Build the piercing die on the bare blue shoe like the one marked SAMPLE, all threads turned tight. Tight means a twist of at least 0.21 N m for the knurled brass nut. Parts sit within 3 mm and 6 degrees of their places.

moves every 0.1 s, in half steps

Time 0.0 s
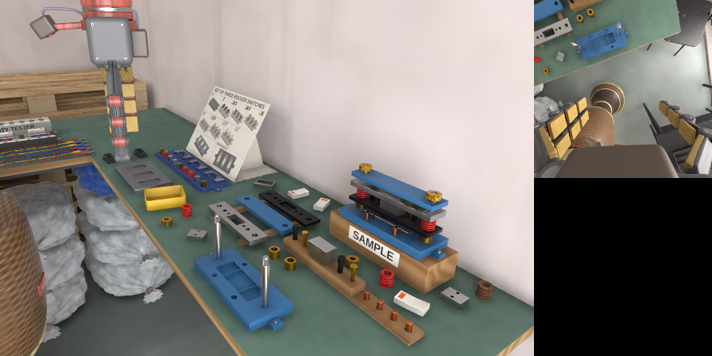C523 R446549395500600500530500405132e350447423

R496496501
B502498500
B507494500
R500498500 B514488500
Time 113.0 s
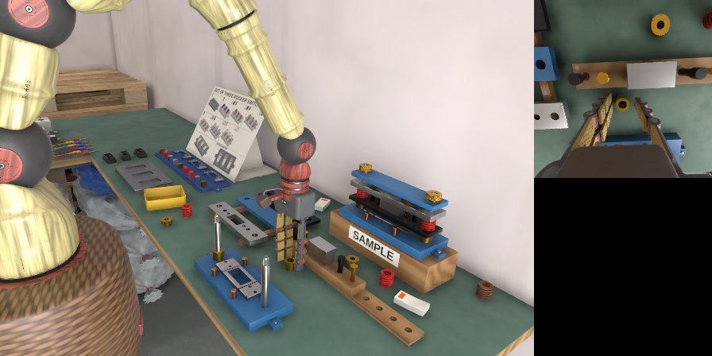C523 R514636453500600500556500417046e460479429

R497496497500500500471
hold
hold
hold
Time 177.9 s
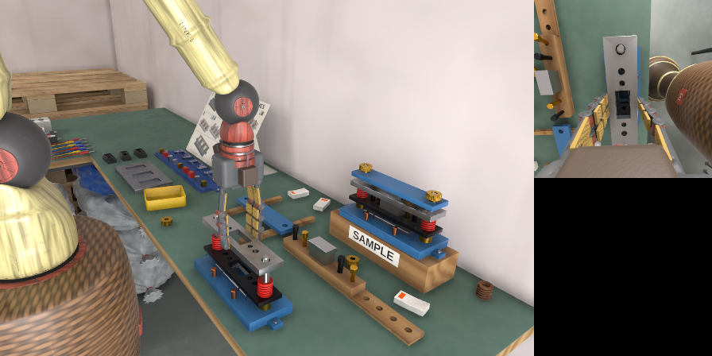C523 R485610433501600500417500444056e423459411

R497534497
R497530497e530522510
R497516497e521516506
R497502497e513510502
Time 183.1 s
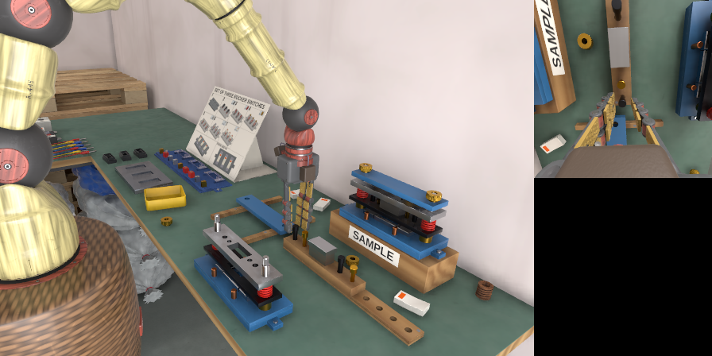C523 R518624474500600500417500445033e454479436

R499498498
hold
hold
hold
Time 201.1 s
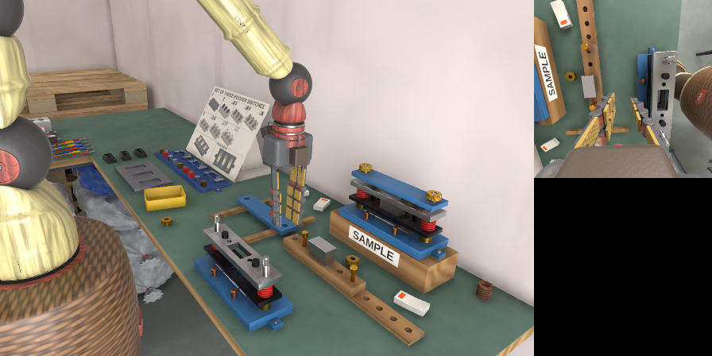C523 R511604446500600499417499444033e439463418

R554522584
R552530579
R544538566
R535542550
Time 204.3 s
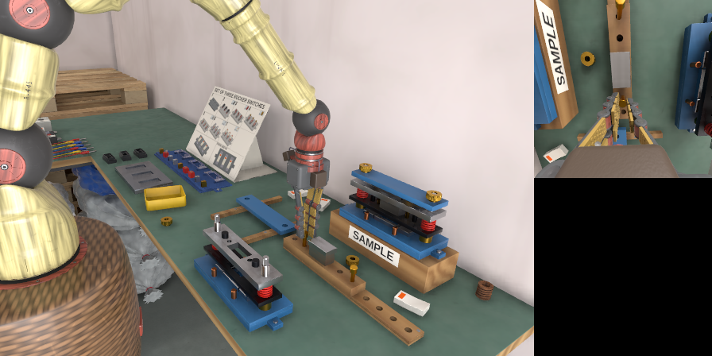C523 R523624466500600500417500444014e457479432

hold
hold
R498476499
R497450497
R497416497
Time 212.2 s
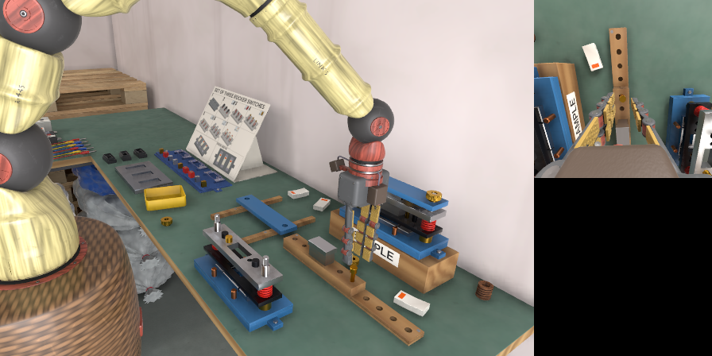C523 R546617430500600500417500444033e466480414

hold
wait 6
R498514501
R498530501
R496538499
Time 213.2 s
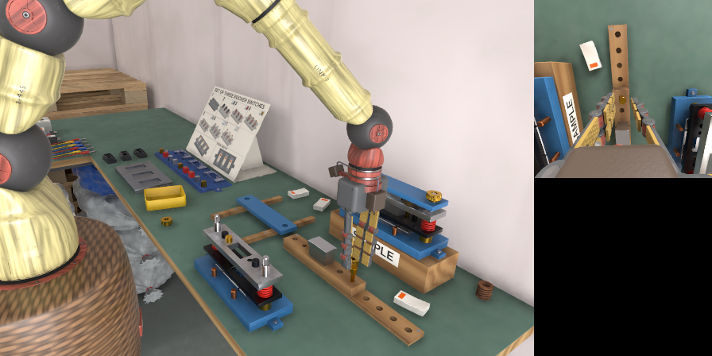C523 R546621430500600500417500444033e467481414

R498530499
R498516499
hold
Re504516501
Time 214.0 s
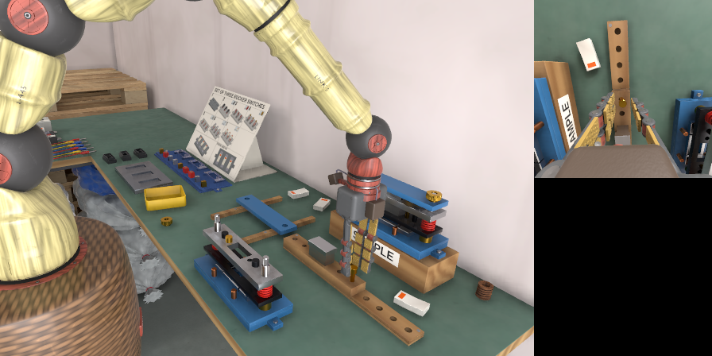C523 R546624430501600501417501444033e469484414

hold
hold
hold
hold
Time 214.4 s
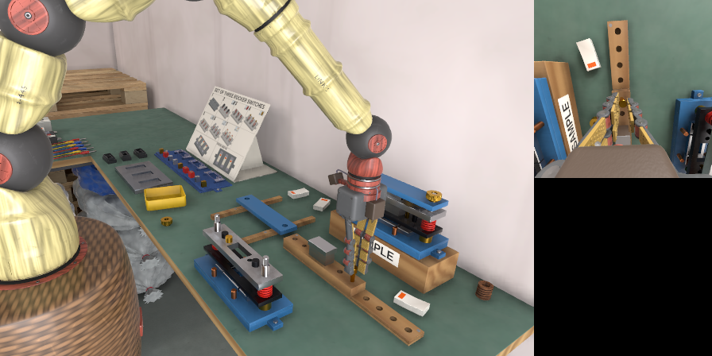C523 R546624430501600501417501444015e469484414

hold
hold
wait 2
R497480497
R495458497
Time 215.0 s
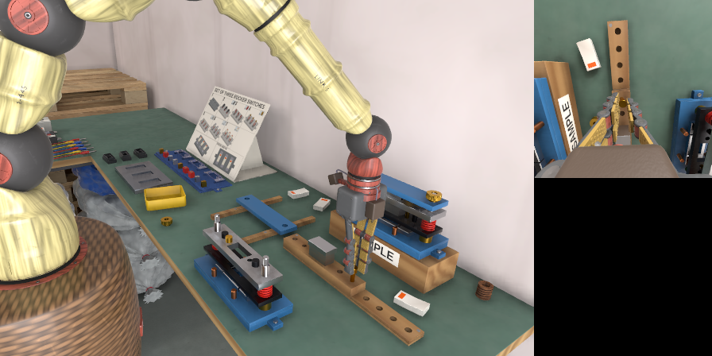C523 R546624430501600501417501444014e468483414

R495428497
R491408498500498500500
R474402497499496502500
R451412496499494502500
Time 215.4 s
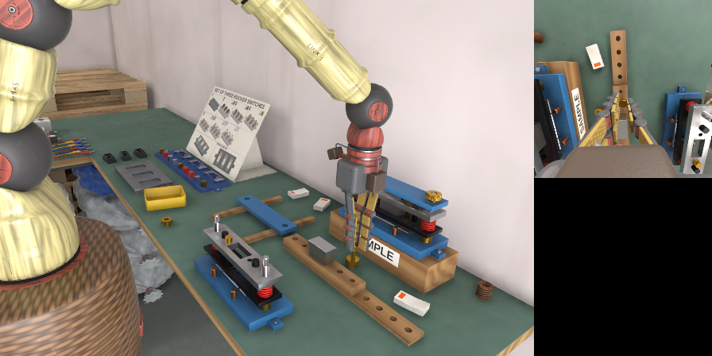C523 R544608430501600500418501443014e460475413

R424434491501492502500
R405454490500490500500
R395468489501490502500
R393474490499490502500
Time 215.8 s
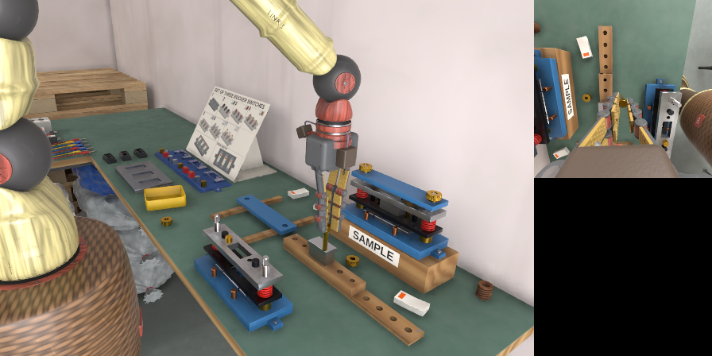C523 R527597428501600500421501438014e443464410

R392476488499488502500
R392480488501488502500
R392484488501488502500
R397492489501490502500
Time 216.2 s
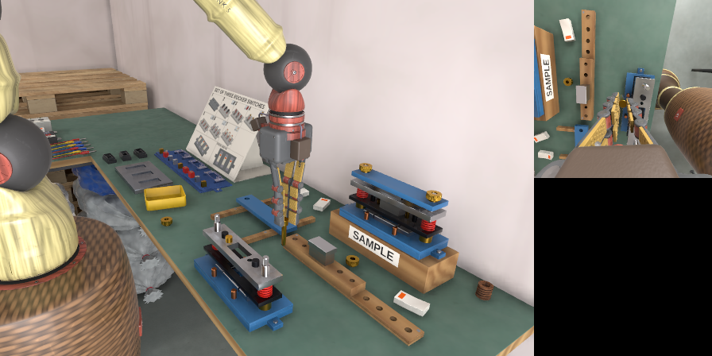C523 R505593426501600500427501432014e425457407

R412506490499490502500
R431518493501492502500
R459528495
R484526496
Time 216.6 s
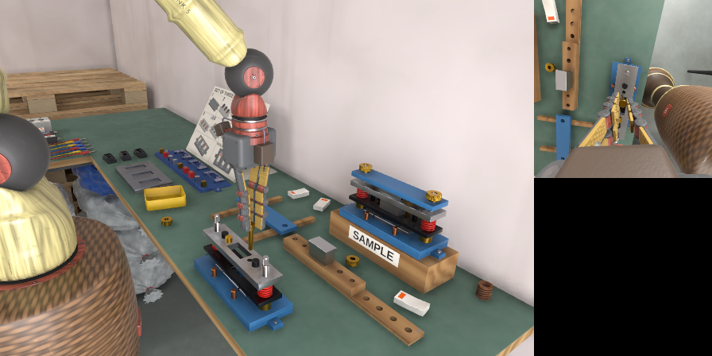C523 R491597425501600500430501428014e416455406

R495516497
R499504496
R497496497500500500500
hold
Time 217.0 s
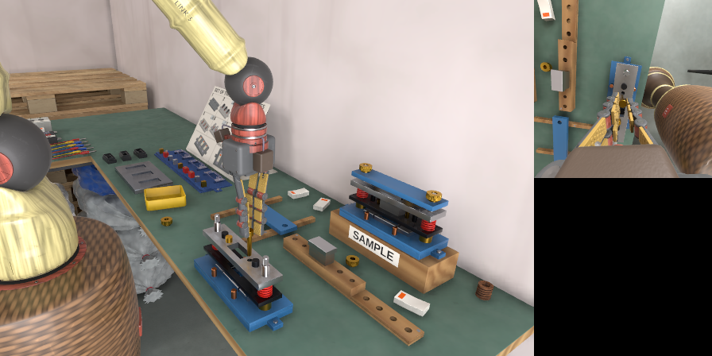C523 R491599424500600500430500428014e418456406

hold
R499498498494500500500
R499500498489500499500
R500502500485500498500
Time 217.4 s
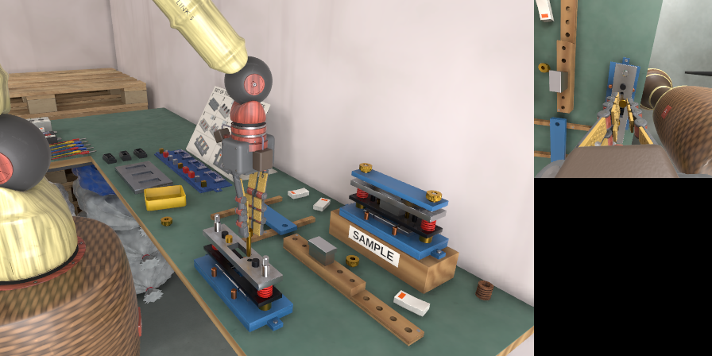C523 R491599424500600497430498428014e418456407

R500500500487500498500
R499498498491500498500
hold
hold
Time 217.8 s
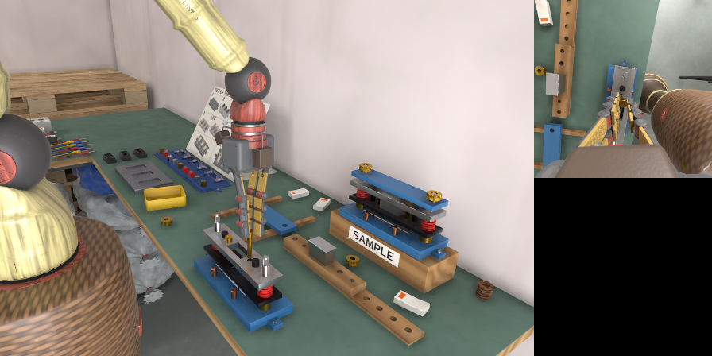C523 R491600425501599490430494428014e419457408

hold
hold
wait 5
R499500498
R500502500
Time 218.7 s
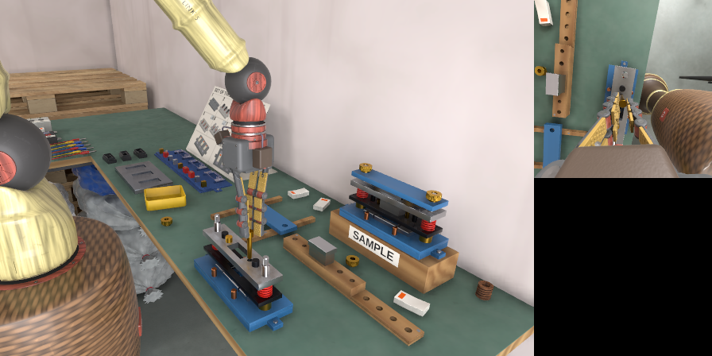C523 R491600425501599490430494429014e419457408

R499506498
R499508498
R497508497
R498508499
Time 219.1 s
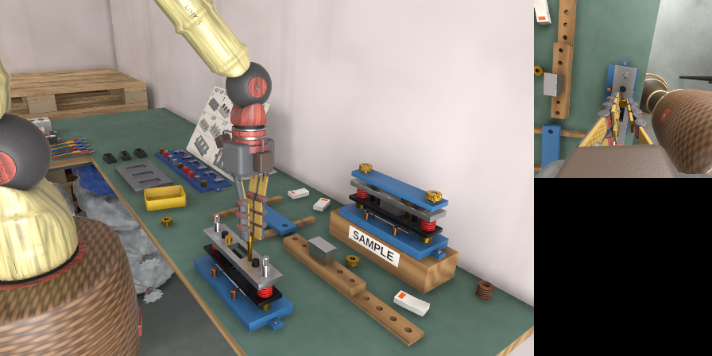C523 R491602425501599490430494429014e421457409

hold
hold
hold
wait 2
R499512496
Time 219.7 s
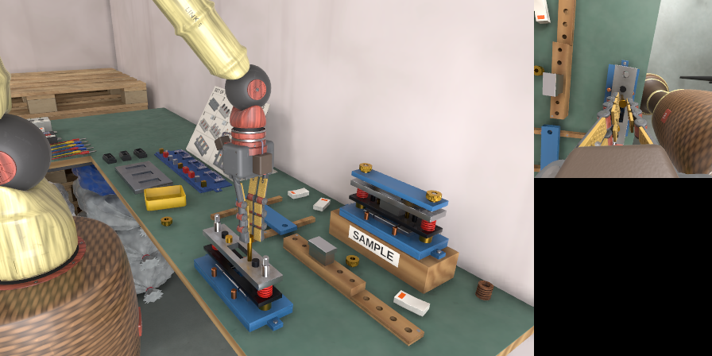C523 R491603425501599490430494428014e421458409

R499528496
R499538498
R499534498
R499526498
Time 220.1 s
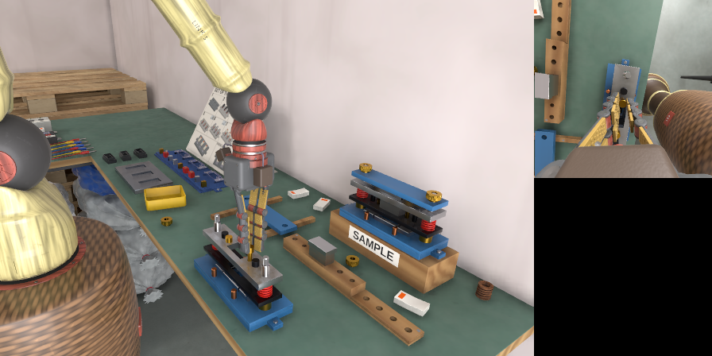C523 R491609425501599490430493429014e426460410

R497518497
R497512497
R499510498
R499506498
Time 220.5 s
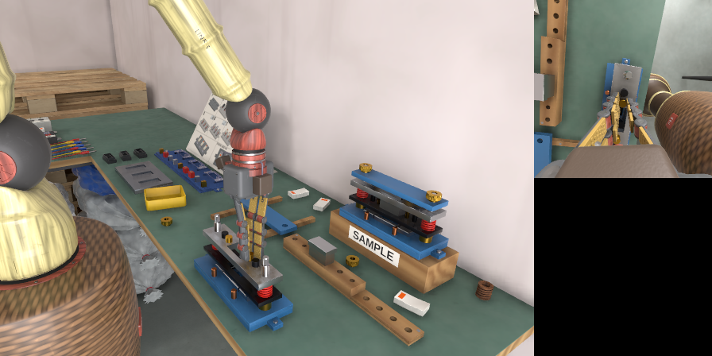C523 R491613425501600490430494429014e428462411

R499502498
hold
hold
R498496499500500500510
hold
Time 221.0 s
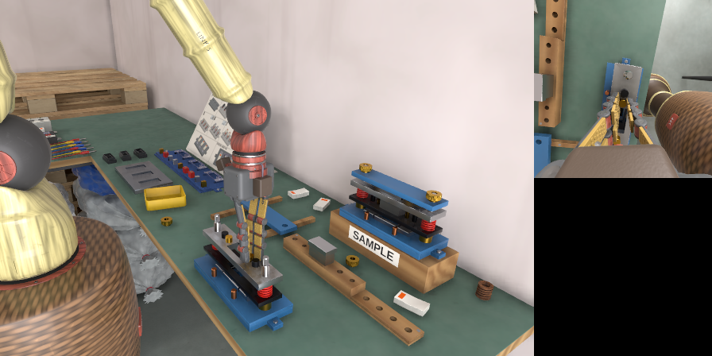C523 R491614425501599490430493429014e429462411

hold
R499498496
hold
hold
hold
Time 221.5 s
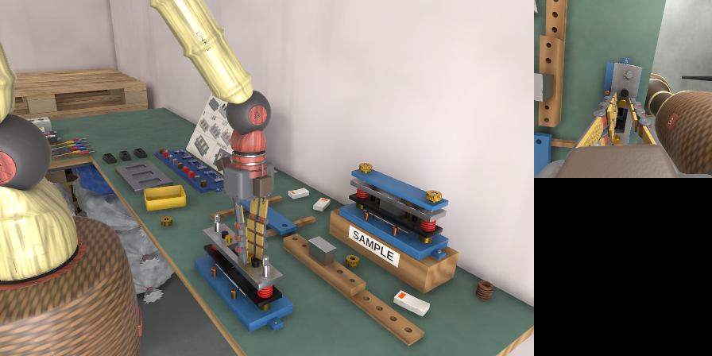C523 R491614425501600490430494428024e429462411

hold
R502480499
R507460504500500500527
R528448517500504500500
R547452532500508500500
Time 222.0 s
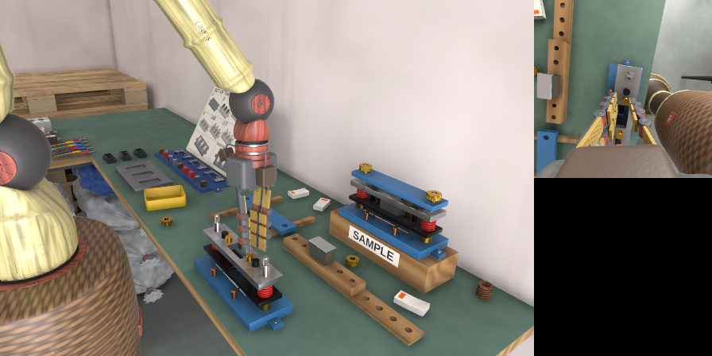C523 R493608426501599490430494429024e427460411

R572472548500510500500
R588492558502512499500
R593508562506514500500
R593508562510514499500
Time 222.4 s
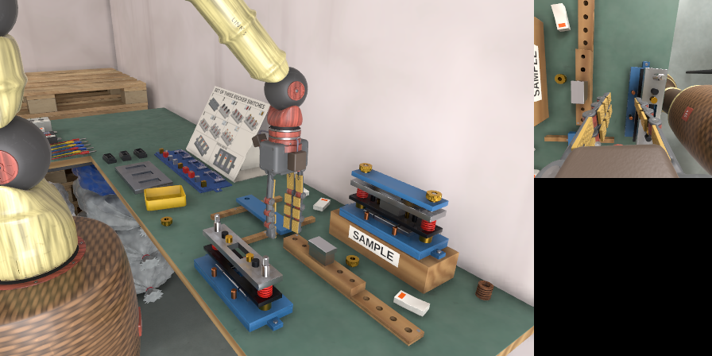C523 R510605438500600491424494435051e438464417

R588512560512514499500
R586518558512512497500
R573530550510510497500
R559538539510508497500
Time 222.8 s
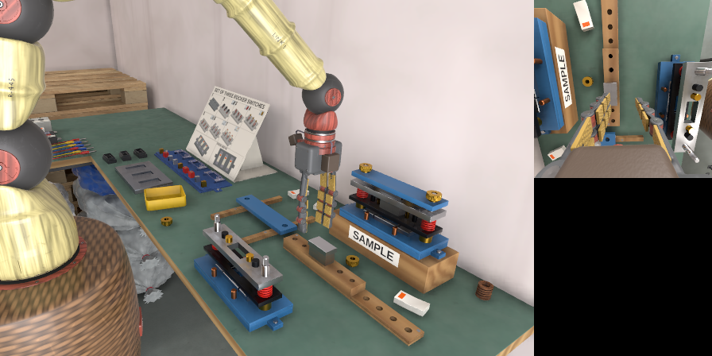C523 R527610450499600497419498442051e453472422

R535538521
R512530505503502497500
R499516498
hold
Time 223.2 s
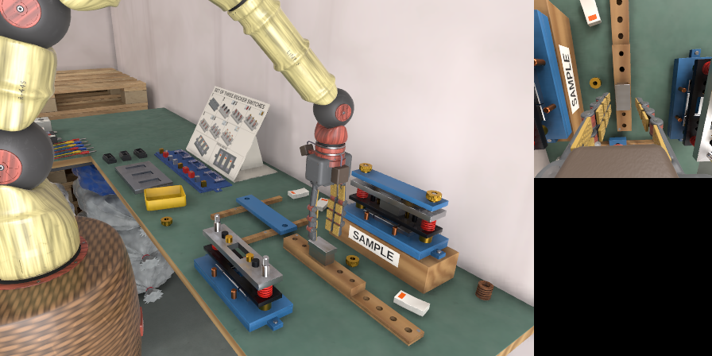C523 R532617453500600500417500444051e458477424

hold
hold
hold
R499498496
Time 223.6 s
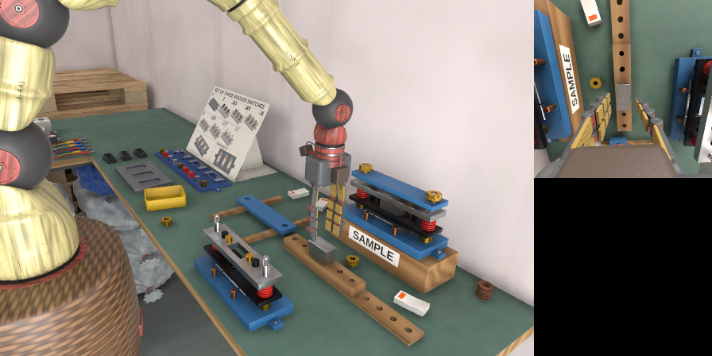C523 R532617453500600500417500444051e458477424

hold
hold
R499496496
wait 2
R497514497500502500500
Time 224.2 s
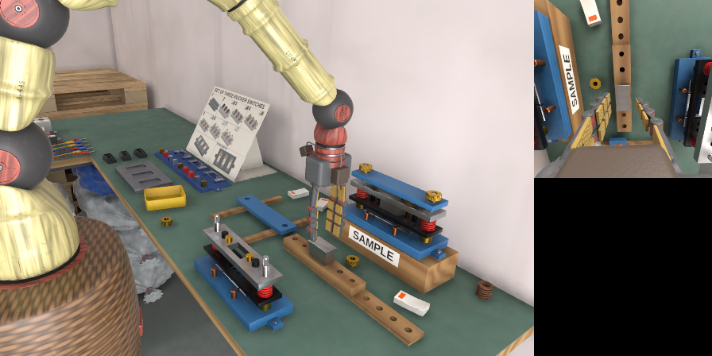C523 R532617453500600500417500444051e458477424

R497528497500504500500
R497536497
R499528498
R498516499
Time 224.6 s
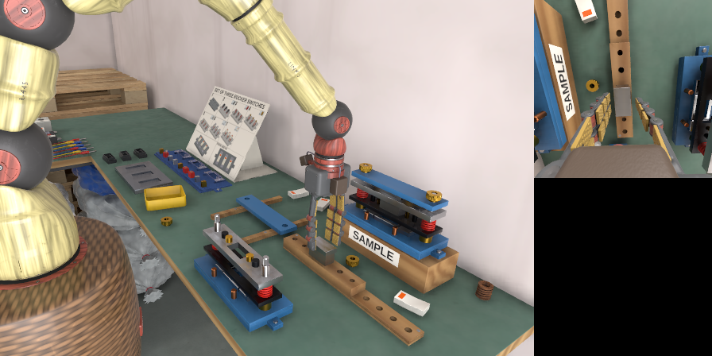C523 R532623453500600500416500445051e461480425

hold
hold
R499496496500500500471
hold
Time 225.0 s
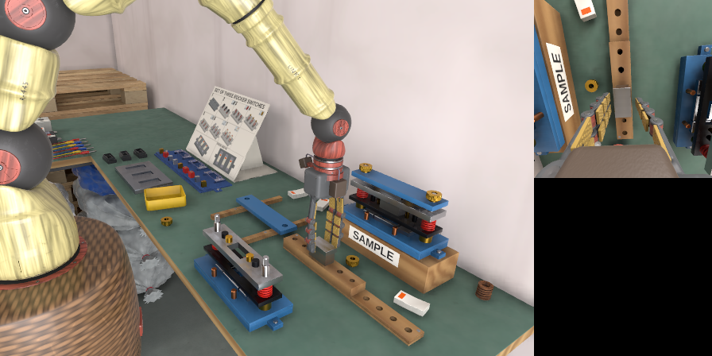C523 R532624453500600500416500445051e461481426

hold
hold
hold
hold
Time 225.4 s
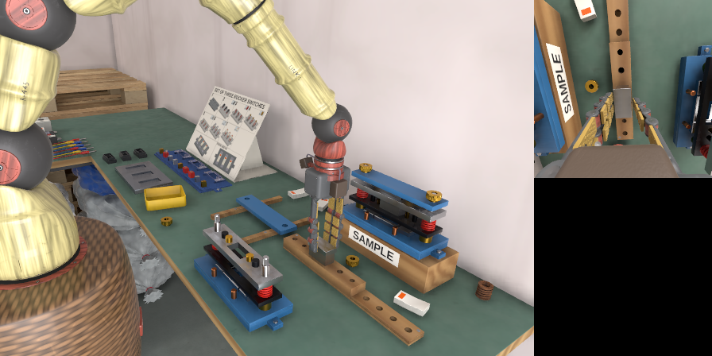C523 R532624453500600500416500445036e461481426

hold
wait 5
R497496497
hold
hold
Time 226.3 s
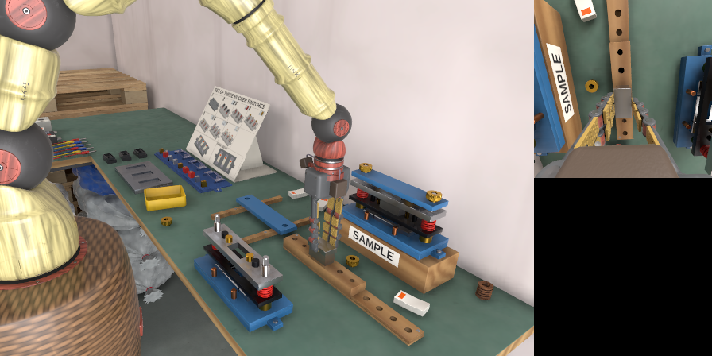C523 R532624453500600500416500445034e461481425

R497476497
R495450497
R497412497
R493386496
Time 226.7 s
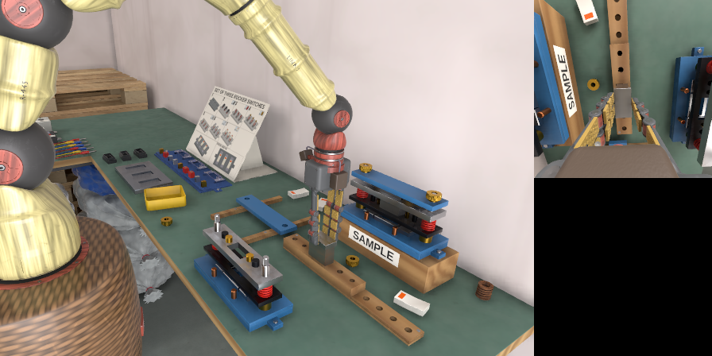C523 R532617453500600500417500445034e457477424

R473386487
R450394477
R422422467
R405444459
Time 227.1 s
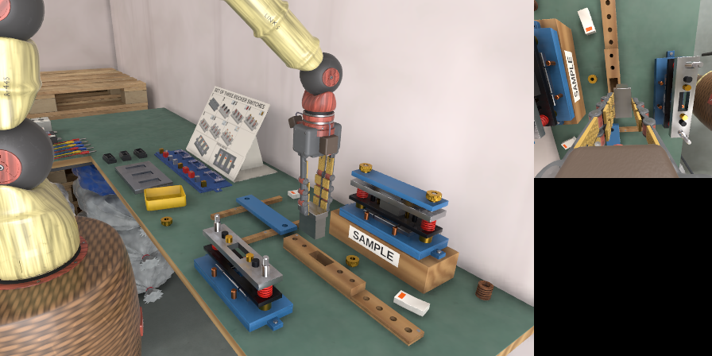C523 R523597449501600500416501445034e443465418

R393466454
R392472452501498502500
R390476453
R393484454
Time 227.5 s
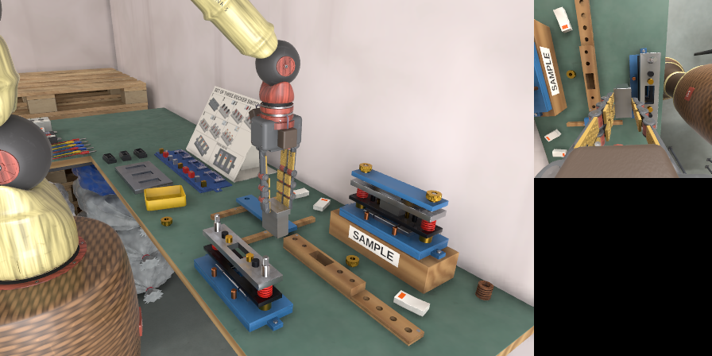C523 R501593440501600501417501444034e424457411

R405498459
R423514466
R455524480
R481524491
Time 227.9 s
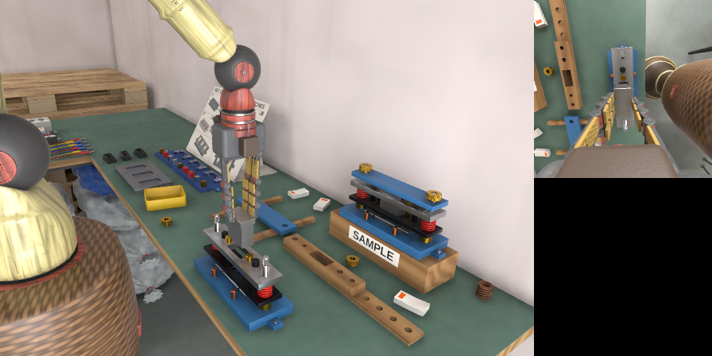C523 R485596433500600500417500444034e413455407

R497514497
hold
hold
hold
